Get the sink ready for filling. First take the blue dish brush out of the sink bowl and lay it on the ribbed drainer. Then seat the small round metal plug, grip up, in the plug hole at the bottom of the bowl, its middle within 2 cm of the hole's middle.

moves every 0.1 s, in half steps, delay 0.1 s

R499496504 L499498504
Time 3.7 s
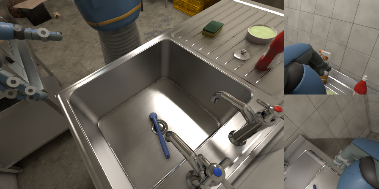C555 R422565328581558505475543413153t526483696i537667699m507668700r478668694e408441424 L569535439506568427402517508153t526517696i537333699m507332700r478331694e564437576

Ri499500500m500497500
Ri496500500m500469498r500484502
Ri493500499m501431477r500434490
R502496502i492500499m503416440r502407454
Ri494501499m503441434r504424417
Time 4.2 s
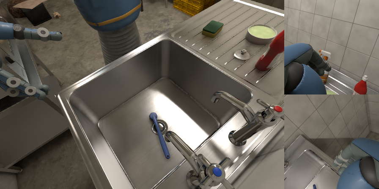C555 R421565328582558506475544414139t526483696i533666698m507629694r478640695e408441424 L568535439506568427402517508153t526517696i537333699m507332700r478331694e564437575

Rm502476455r504467429
Ri499500500
Rm501498490r500500490
Rt500501500i500499500m501500493
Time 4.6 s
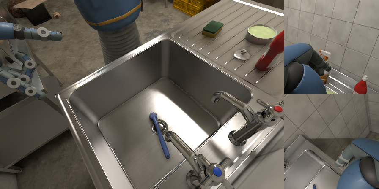C555 R422565328581558506475544414110t527482696i527668697m510570627r482565609e408441424 L568535439506568427402517508153t526517696i537333699m507332700r478331694e564437575

R508504502t500509502i500491503 L503494505
R521518498498498502500t500514502i500486502 L505490507
R543538491491496502500t500513501i499483501 L510484510
R562556484481492504500t500508500i499489499e545552472 L514478513
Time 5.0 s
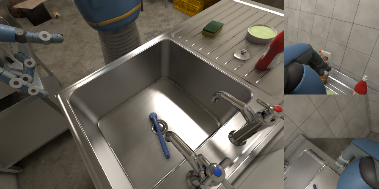C555 R423567328581558506475543413098t526490698i527658700m511570620r481564607e409442423 L569534439506568427402517508153t526517696i537333699m507332700r478331694e564437576

R571564484472486508500i500489500e557564471 L519470516
R568560486465482511500i500487500e566568475 L522464521
R558548486463482513500t500504498i500487500e565566481 L526460524
R553542489463482513500t500510500i500488500 L525456526e511510545
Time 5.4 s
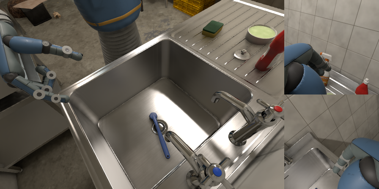C555 R434578324578562504482529406080t527499698i526640700m511570620r481564607e417451419 L572530441506568427402517508153t526517696i537333699m507332700r478331694e563437583

R549538490463480513500t500512500i500487499 L526456524e525528546
R549536490465478513500t500512500i501488493 L528458524e537542547
R550536488465478513500t500511500i502488486 L525462519e540550541
R550536488465478513500t500511500i504489481 L521466517e542552533
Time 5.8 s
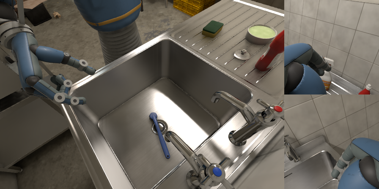C555 R443586321572569499494505400059t527511698i527622697m511570620r481564607e427462416 L577523445506568427402517508153t526517696i537333699m507332700r478331694e566441594

R548536487465476513500t500511500i503491487 L516474513e538548522
R548536487467476513500t500510495i501497494 L510480510e532538513
R546536485466476515500t501511489i500499499 L505486507e522526503
R548536485468476516500t502511483 Le511512494
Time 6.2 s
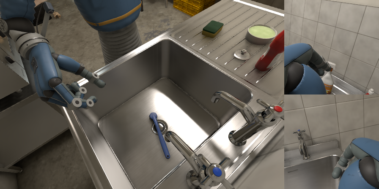C555 R452594318566575494510483402038t527526697i531610679m511570620r481564607e436474415 L581518448506568427402517508153t526517696i537333698m507332700r478331694e573449601

R548536487468474516500t502511483i500499500
R548536487470474516500t501507497i501497499m500500499r500500499
R545538489470474516500t500504504i502491497m500500495r500500496e515560489
R548536487470474516500t500498501i500501500m499500500r500501500e502550482
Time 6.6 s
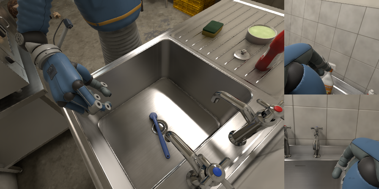C555 R461601315558581489529467410024t529540679i531609678m511570620r481564607e443486415 L581517448506568427402517508153t526517696i537333698m507332700r478331694e574451602

R545538489470472516500t500500493i499503501m500500502r500500501e501548484
R545536489472472517500t500500495e503550486
R543540491472472519500t500501496e495544483
R545538491472472519500e497544485 L498498502
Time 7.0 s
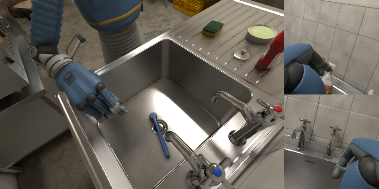C555 R470609312551584485549456425023t529540678i531609678m511570620r481565606e444494413 L581517448506568427402517508153t526517696i537333698m507332700r478331694e574450602

R543540491474472519500
R544540493476472519500
R542542494475470521500
R542542496475470521500
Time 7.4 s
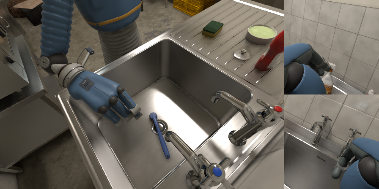C555 R478617310544588479568453443023t529541676i531609678m511570620r481564606e445502411 L581517448506568427402517508153t526517696i537333698m507332700r478331694e574451602

R541544498475470521500e498546491
R539546500477470522500e492542488
R537546499477470522500
R535546501479470522500
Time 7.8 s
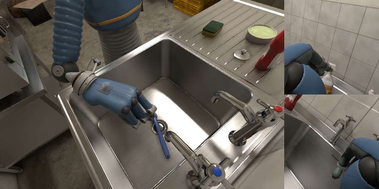C555 R486626309535590474584457466023t529541676i531609678m511570620r481564606e446510411 L581517448506568427402517508153t526517696i537333698m507332700r478331694e574451602

R534548503479470522500
R532550505479470524500
R529552508481470525500
R527552510481470525500
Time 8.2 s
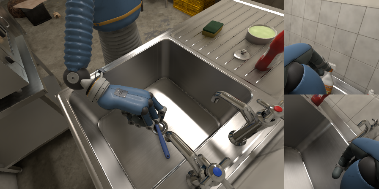C555 R492636309527591469594468489023t529541676i531609678m511570620r481564606e447518411 L581517448506568427402517507153t526517696i537333698m507332700r478331694e574451602

R526556514483470525500
R525560515483470525500e502572509
R524572521485470525500
R523588529485472523500
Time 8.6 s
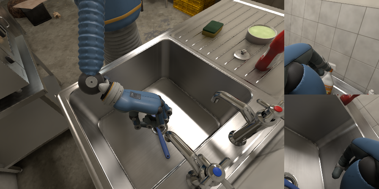C555 R497647310518591464598485511023t529541676i531609678m511570620r481564606e448528413 L581517448506568427402517507153t526517696i537333698m507332700r478331694e574450602

R518596532488478518500
R512594531492486511500
R503576523
R499558514498498500500e473566494
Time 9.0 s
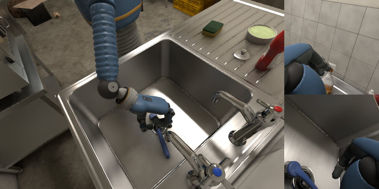C555 R501664315511591460596500527023t529541676i531609678m511570620r481564606e448541415 L581517448506568427402517508153t526517696i537333698m507332700r478331694e574450602

R494534507
R495514503
hold
hold
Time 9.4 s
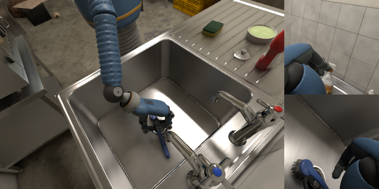C555 R501673317511591459596501528023t529541676i531609678m511570620r481564606e446548415 L581517448506568427402517508153t526517696i537333698m507332700r478331694e574451602

hold
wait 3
L494494501
L492492500
hold
